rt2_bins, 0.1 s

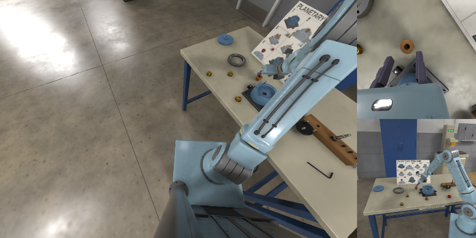R 552 -297 929, 51 -3 -86, -6 -100 -1, 50. Camera 2 188 1428, 43 3 -90, 6 -100 0

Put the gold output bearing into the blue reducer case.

0 128 128 128 128 128 128 78
